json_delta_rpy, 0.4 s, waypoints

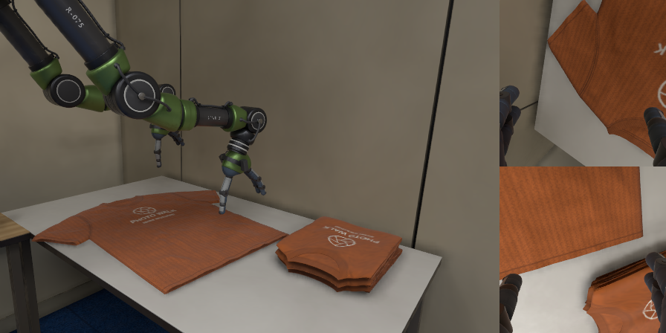R 625 -252 166, 23 -1 -97, 97 -4 23, 126, tips 0 -75 146, 12 74 147, -12 74 147. L 665 244 215, 41 17 -90, -83 -33 -44, 126, tips 0 75 145, 12 -74 147, -12 -74 147. Base. Camera -35 -1009 510, 65 72 -24, 75 -66 4

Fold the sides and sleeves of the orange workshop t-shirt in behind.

{"right": {"position": {"x": -73.7, "y": -13.0, "z": -22.5}, "rotation": {"roll": -0.4, "pitch": -13.2, "yaw": -3.5}, "index": {"index_x": 0.0, "index_y": -0.1, "index_z": 0.0}, "middle": {"middle_x": 0.0, "middle_y": -0.1, "middle_z": 0.0}}, "left": {"position": {"x": -57.4, "y": 20.5, "z": -27.2}, "rotation": {"roll": -0.9, "pitch": 1.9, "yaw": 18.2}}}
